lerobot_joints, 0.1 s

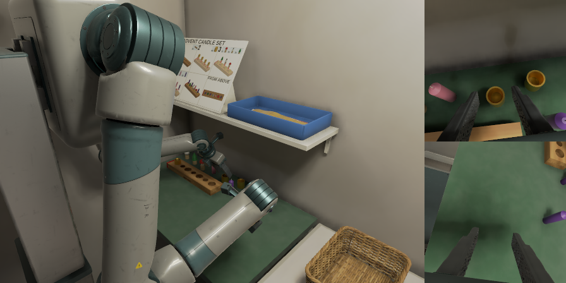R joints -20 8 10 124 40 -96 -92, 336 -213 97, 18 47 -87, 98 1 21, 59. L joints 12 9 -32 92 -6 -69 36, 623 118 59, 57 1 -82, 2 -100 -1, 58. Torso joints 915. Base. Camera -149 -649 705, 61 68 -41, 74 -67 0
{"right_j1.pos": -19.8, "right_j2.pos": 7.6, "right_j3.pos": 10.5, "right_j4.pos": 124.4, "right_j5.pos": 39.9, "right_j6.pos": -95.6, "right_j7.pos": -92.3, "right_grip.pos": 46, "left_j1.pos": 11.8, "left_j2.pos": 8.9, "left_j3.pos": -32.0, "left_j4.pos": 92.4, "left_j5.pos": -6.1, "left_j6.pos": -68.6, "left_j7.pos": 35.6, "left_grip.pos": 45, "t1.pos": 915.2, "forward.pos": 0.0, "left.pos": 0.0, "turn_left.pos": 0.0}

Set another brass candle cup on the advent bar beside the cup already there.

{"right_j1.pos": -19.8, "right_j2.pos": 7.6, "right_j3.pos": 10.5, "right_j4.pos": 124.4, "right_j5.pos": 39.9, "right_j6.pos": -95.6, "right_j7.pos": -92.3, "right_grip.pos": 46, "left_j1.pos": 13.1, "left_j2.pos": 8.7, "left_j3.pos": -32.8, "left_j4.pos": 87.3, "left_j5.pos": -6.0, "left_j6.pos": -64.7, "left_j7.pos": 36.7, "left_grip.pos": 45, "t1.pos": 914.9, "forward.pos": -0.1, "left.pos": 0.0, "turn_left.pos": 0.0}
